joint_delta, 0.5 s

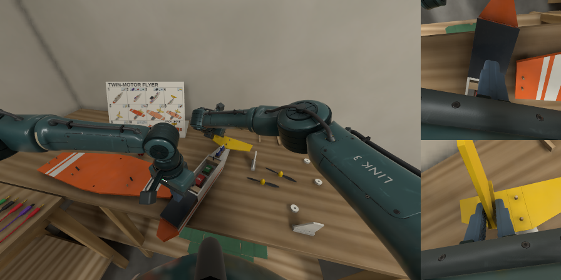R joints 94 -5 -117 52 61 -73 -80, 673 -43 104, 62 -37 -69, -51 -86 0, 15. L joints 96 36 -100 123 90 -82 57, 348 96 101, 0 -1 -100, 50 86 -1, 0. Torso joints 373. Base. Head 0 38. Camera 116 0 494, 79 0 -62, 0 -100 0

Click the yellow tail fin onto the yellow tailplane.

R524573490632473487561499 L474498481498463517505501 B500500500
